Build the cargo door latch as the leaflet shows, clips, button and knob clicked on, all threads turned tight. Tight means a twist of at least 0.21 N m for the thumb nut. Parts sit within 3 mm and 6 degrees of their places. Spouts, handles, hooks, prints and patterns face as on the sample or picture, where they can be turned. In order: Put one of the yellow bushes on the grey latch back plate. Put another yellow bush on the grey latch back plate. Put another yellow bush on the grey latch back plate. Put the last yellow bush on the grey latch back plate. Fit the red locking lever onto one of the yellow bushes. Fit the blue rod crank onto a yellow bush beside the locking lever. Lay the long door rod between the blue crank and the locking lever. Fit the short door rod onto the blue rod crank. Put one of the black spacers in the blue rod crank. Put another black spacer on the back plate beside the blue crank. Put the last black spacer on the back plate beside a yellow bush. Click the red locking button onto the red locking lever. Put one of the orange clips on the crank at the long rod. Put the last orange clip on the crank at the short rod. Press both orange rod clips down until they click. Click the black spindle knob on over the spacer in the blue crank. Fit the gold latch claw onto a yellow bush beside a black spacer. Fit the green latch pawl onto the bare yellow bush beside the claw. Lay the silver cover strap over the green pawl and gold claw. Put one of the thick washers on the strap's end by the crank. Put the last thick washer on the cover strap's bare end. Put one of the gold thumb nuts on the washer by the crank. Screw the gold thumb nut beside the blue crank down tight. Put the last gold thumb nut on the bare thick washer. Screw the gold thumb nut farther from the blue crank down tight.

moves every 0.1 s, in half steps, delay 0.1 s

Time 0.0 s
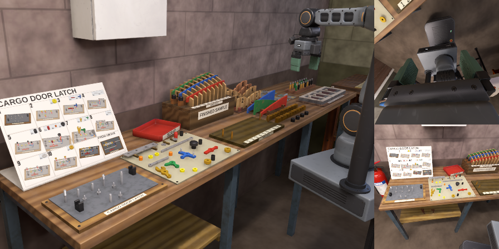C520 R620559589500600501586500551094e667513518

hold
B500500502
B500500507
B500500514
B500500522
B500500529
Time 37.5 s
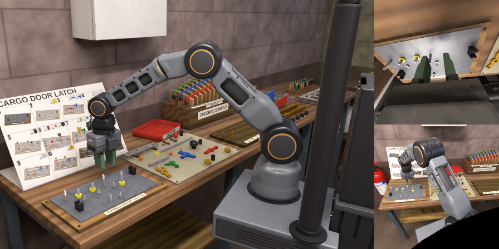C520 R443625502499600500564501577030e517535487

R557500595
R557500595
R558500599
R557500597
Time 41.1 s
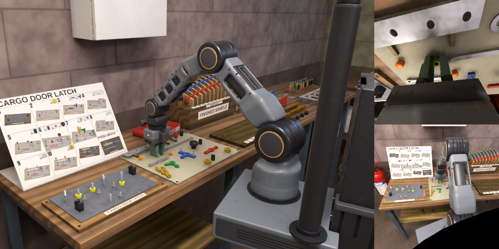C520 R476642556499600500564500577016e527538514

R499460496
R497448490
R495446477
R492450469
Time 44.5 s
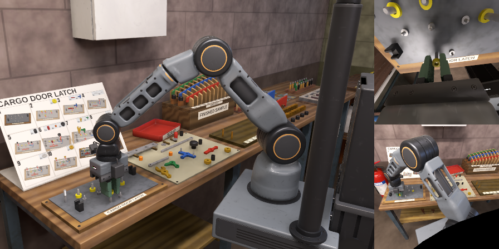C520 R450633465499600500564501577016e518532471

R500526500
R500536500
R500530500
R500516500
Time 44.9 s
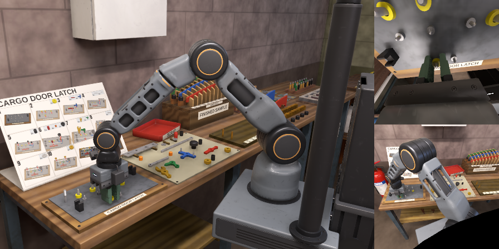C520 R450639465499600500564501577016e516535471

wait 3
R500500500500500500510
R500500500500500500506
hold
hold
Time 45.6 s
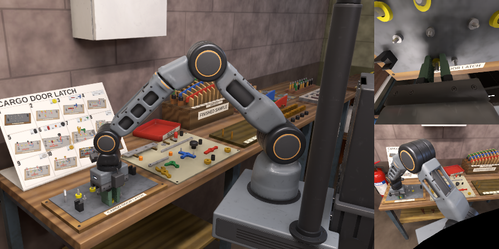C520 R450639465499600500564501577016e515535471

hold
hold
R500494502
R500484502
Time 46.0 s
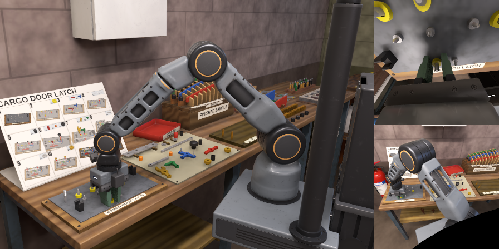C520 R450639465499600500564501577022e516535471

R500468502
R502454502
R508448511500504500500
R520454527500510500500
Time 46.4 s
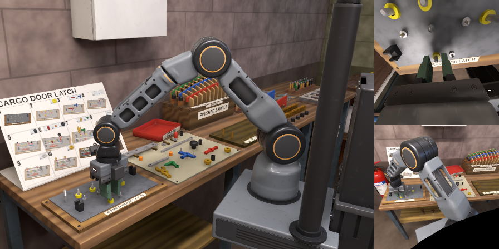C520 R451630466499600500565501576022e520531472

R535466550500516500514
R551476568500520500500
R561486582500526500500
R568494589500532498500
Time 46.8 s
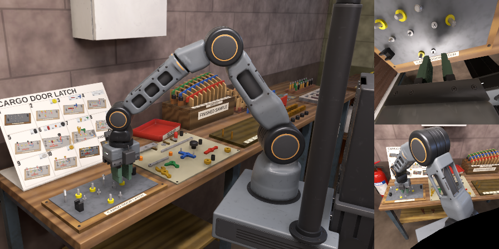C520 R460625479498600500575501566022e529524477

R568498591500536498500
R568498591500540500500
R566500586500540500500
R563500584502540498500
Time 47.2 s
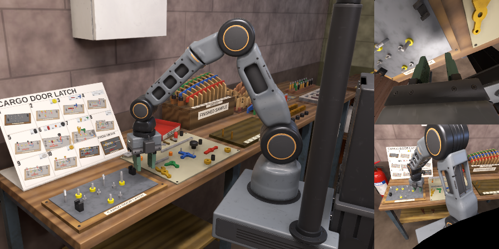C520 R475625498498600500590502543036e538520484

R561500582502540498500
R557500579500540500500
R557500579500540500500
R557500579500540498500
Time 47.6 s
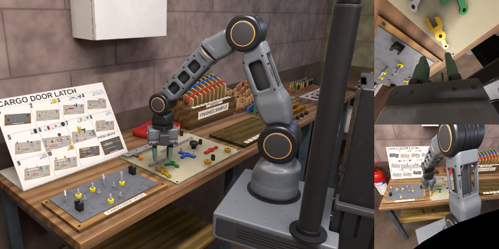C520 R487625515499600500599501515036e544518488

R557500577502538498500
R557500577502540500500
R559500579502540500500
R559500579500540500500
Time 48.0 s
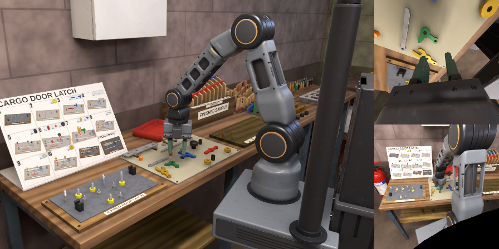C520 R499625531499600501599501487036e549517493

R561500584500540498500
R562500588500540498500
R566502590500538498500
R569502593502538500500
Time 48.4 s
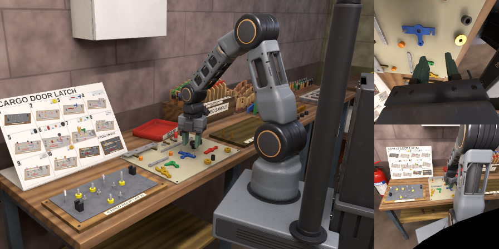C520 R513625548499600500591501459036e552518500

R567504593502534500500
R566508590500530500500
R556518577500524498500
R544528561502518498500
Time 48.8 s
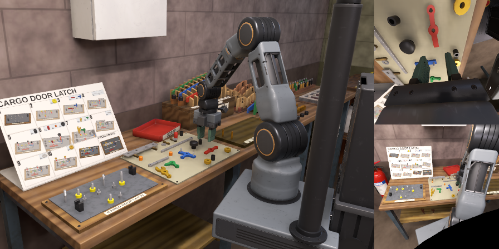C520 R527627566499600500580501440036e555521509

R528532541502510498500
R513532520500504500500
R503524507
hold
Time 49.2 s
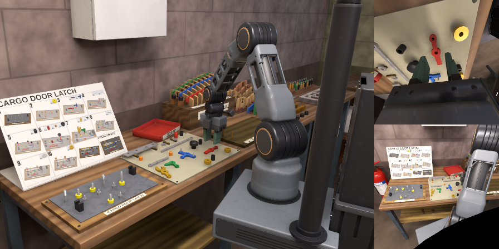C520 R531633572499600500577501436036e555524515

hold
hold
R498512500
R496524499
R498536500
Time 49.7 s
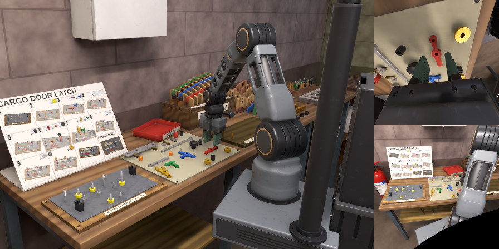C520 R530635572500600501577501436036e554526517

R498540500
R500530500
R500516500
hold
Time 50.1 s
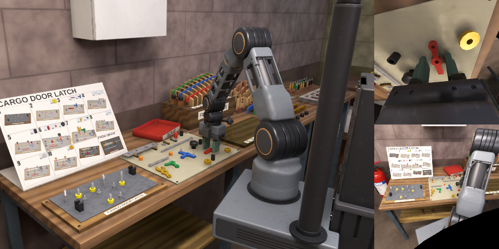C520 R530641572500600501577501436036e553528520

R500502500
R500500500500500500464
hold
R500500500
hold
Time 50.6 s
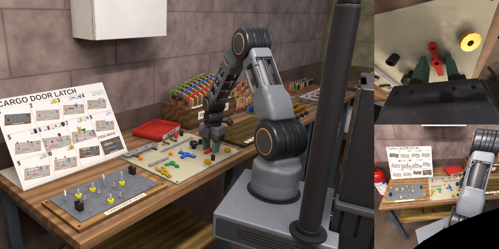C520 R530642572500600501577501436036e553528520

hold
hold
hold
hold
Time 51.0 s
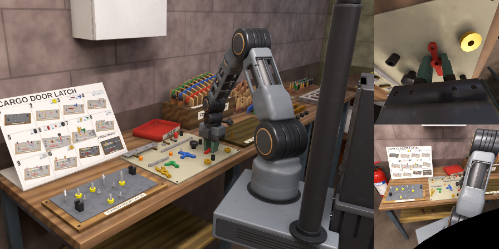C520 R530642572500600501577501436023e553528520

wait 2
R500490500
R500478498
R497460493
R492444489
R485442480
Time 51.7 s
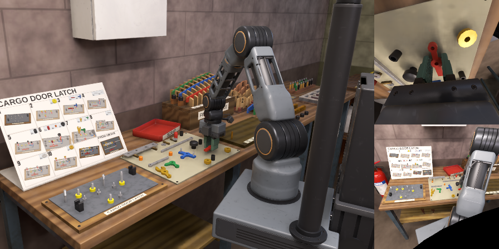C520 R530636571499600501577501436023e554525515

R478448471
R470456459
R461466448
R452478438
